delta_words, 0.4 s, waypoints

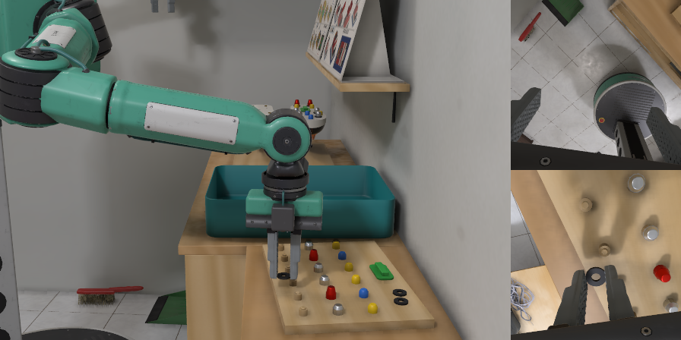R 43 383 897, 0 100 0, 99 0 -12, 19. L -297 -7 2096, 0 100 0, 55 0 -84, 110. Base. Camera 431, 0 24 97, 100 0 0

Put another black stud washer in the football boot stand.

R right 1 up 53 away 84 ccw 1 close 19 L left 1 tipaway 0 B500500500
